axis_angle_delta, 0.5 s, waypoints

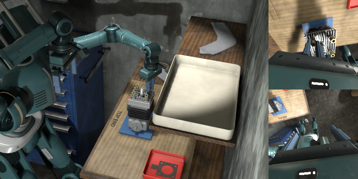R 311 -167 527, 0 0 -100, 0 -100 0, 110. L 503 285 220, 1 0 -100, -40 -92 0, 17. Base. Camera 799 -1071 1240, -21 77 -60, 96 29 3

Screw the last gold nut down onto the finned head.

right position: 0.0 0.0 0.0
left position: 0.0 0.0 0.0; rotation: -0.01 0.00 1.00 51.4; gripper: 2.2
base: 0.0 0.0 0.0
